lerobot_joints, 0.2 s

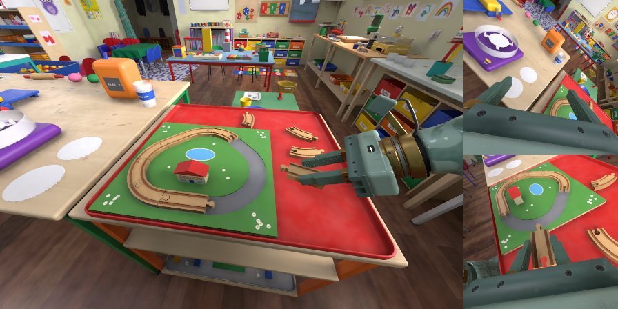R joints 144 65 -111 130 -77 41 -28, 539 -119 825, 23 74 -63, 95 -30 0, 39. L joints 165 -19 62 137 44 124 -128, 398 466 1025, 82 27 -50, 47 -83 32, 110. Torso joints 42. Base. Head 7 43. Camera 308 10 1069, 73 9 -68, 13 -99 0
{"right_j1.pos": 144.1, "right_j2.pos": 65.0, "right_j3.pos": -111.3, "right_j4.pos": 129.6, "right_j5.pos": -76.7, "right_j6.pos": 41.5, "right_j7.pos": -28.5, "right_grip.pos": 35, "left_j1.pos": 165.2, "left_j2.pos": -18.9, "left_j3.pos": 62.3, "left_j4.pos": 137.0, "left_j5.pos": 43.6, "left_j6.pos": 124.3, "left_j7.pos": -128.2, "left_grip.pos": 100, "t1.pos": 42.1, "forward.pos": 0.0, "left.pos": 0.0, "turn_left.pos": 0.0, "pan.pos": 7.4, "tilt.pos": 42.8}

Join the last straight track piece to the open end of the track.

{"right_j1.pos": 147.4, "right_j2.pos": 53.7, "right_j3.pos": -115.3, "right_j4.pos": 126.0, "right_j5.pos": -89.1, "right_j6.pos": 32.7, "right_j7.pos": -3.4, "right_grip.pos": 26, "left_j1.pos": 165.3, "left_j2.pos": -18.9, "left_j3.pos": 62.3, "left_j4.pos": 136.9, "left_j5.pos": 43.5, "left_j6.pos": 124.3, "left_j7.pos": -128.2, "left_grip.pos": 100, "t1.pos": 41.6, "forward.pos": 0.0, "left.pos": 0.0, "turn_left.pos": 0.0, "pan.pos": 7.3, "tilt.pos": 42.8}
